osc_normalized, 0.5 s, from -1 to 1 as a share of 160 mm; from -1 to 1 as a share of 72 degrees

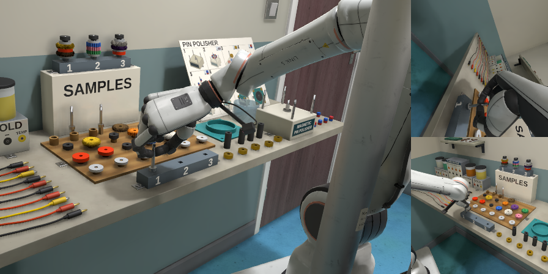R 462 201 58, 48 14 -87, -7 99 13, 0, tips 22 54 152, 27 76 155, 9 64 89, -14 61 80, -31 59 72. Base. Camera -360 558 463, 80 -49 -36, -49 -87 10

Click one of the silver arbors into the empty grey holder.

[0.004, 0.003, 0.100, 0.000, 0.000, 0.000, 1.00, 0.001, 0.009, -0.004, 0.000, 0.000, 0.000, 0.000, 0.000, 0.000, 0.000, 0.000, 0.000, 0.000, 0.000, 0.000, 0.000, 0.000, 0.000]
